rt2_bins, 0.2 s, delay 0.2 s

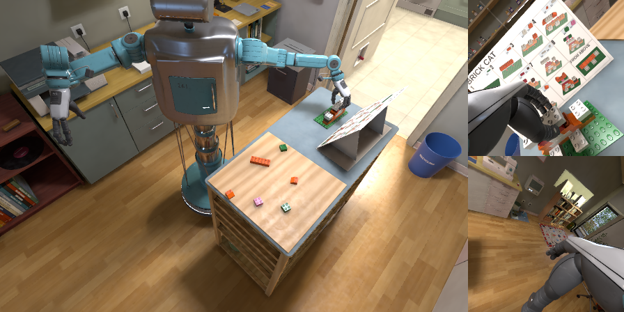R 476 -318 442, 0 0 -100, 100 0 0, 96, tips 15 -12 123, 21 106 124, 4 106 125. L -85 713 109, 0 0 -100, -69 -73 0, 33, tips 15 -22 125, 24 -70 126, 6 -70 125. Base. Camera 1047 257 1099, -60 -5 -80, -8 100 -1

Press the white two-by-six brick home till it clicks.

0 128 128 128 128 128 128 0 128 128 128 128 128 128 128 128 128 128 153 130 128 128 128 117 128 128 128 128 128 128 128 128 128 128 128 128
